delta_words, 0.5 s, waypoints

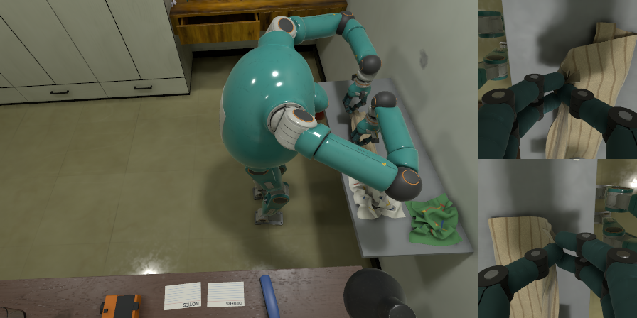R 444 907 624, 0 100 -1, -100 -1 -2, 0, tips 0 -4 142, 12 6 145, -12 5 145. L 454 916 819, 0 100 -1, 100 0 2, 0, tips 0 9 145, 12 -2 145, -12 -3 147. Base. Camera 1840, -4 85 53, 100 5 0

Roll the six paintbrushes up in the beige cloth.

R left 7 down 23t500513493i500487494m500489495 L left 6 down 19 open 1t500481490i500513493m500517491
